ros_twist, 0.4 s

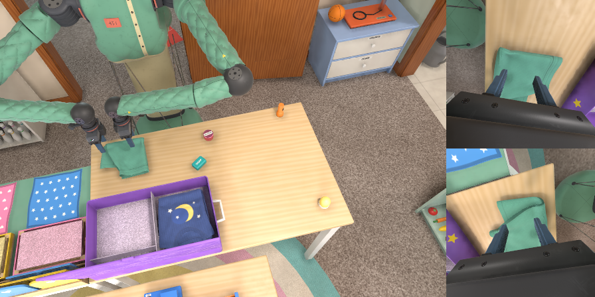R 543 -215 884, 9 0 -100, -100 0 -9, 55. L 544 -82 885, 9 0 -100, 100 0 9, 55. Base. Camera 1391 236 2048, -52 6 -85, 20 98 -5

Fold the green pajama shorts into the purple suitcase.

right_twist: {linear: {x: -0.086, y: 0.004, z: -0.086}, angular: {x: 0.00, y: -0.03, z: 0.00}}
right_gripper: {position: 0.055}
left_twist: {linear: {x: -0.087, y: 0.004, z: -0.085}, angular: {x: 0.00, y: -0.03, z: 0.00}}
left_gripper: {position: 0.055}
cmd_vel: {linear: {x: 0.000, y: 0.000}, angular: {z: 0.000}}
